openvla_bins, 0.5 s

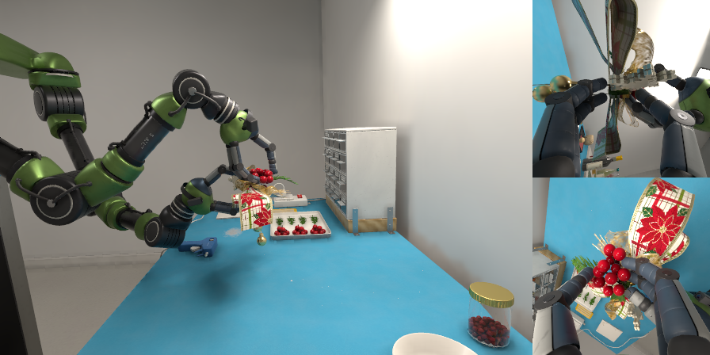R -22 -3 667, 34 92 19, -79 39 -48, 41, tips 0 -47 145, 12 9 146, -12 13 148. L -49 21 690, 97 -22 -5, -23 -95 -23, 38, tips 0 28 146, 12 -28 146, -12 -27 147. Camera 364, -6 -98 -17

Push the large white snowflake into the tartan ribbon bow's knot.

128 128 128 128 128 128 51 128 130 127 128 126 127 128 127 127 128 127 128 128 128 128 26 128 124 128 128 131 128 128 131 128
